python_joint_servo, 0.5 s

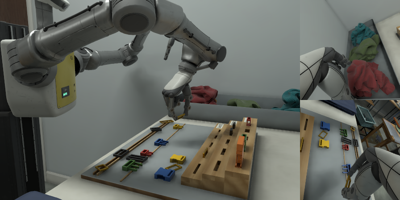R joints 105 48 -108 84 -54 92 13, 567 -147 112, 14 16 -98, -84 -50 -20, 18, tips 14 25 134, 17 71 135, 7 48 70, -11 46 62. L joints 61 73 -22 124 75 -100 56, 591 325 294, 0 0 -100, -100 0 0, 104, tips 9 10 133, 25 -112 135, 6 -113 135, -11 -113 131. Torso joints 590. Base. Camera 490 -986 329, -3 98 -19, 100 3 0
right.servo_j([1.837, 0.834, -1.882, 1.462, -0.950, 1.611, 0.228])
right.gripper.move(0.018)
right.move_thumb(0.014, 0.025, 0.134)
right.move_index(0.017, 0.071, 0.135)
right.move_middle(0.007, 0.048, 0.070)
right.move_ring(-0.011, 0.046, 0.062)
left.servo_j([1.065, 1.273, -0.392, 2.157, 1.311, -1.754, 0.974])
left.gripper.move(0.104)
left.move_thumb(0.009, 0.010, 0.133)
left.move_index(0.025, -0.112, 0.135)
left.move_middle(0.006, -0.113, 0.135)
left.move_ring(-0.011, -0.113, 0.131)
torso.move(0.590)
base.move(0.000, 0.000, 0.000)

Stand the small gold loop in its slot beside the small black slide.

right.servo_j([1.961, 0.480, -2.107, 1.328, -1.447, 1.601, 0.255])
right.gripper.move(0.004)
right.move_thumb(0.014, 0.036, 0.132)
right.move_index(0.018, 0.059, 0.132)
right.move_middle(0.007, 0.049, 0.068)
right.move_ring(-0.011, 0.046, 0.061)
left.servo_j([1.062, 1.273, -0.391, 2.159, 1.311, -1.752, 0.975])
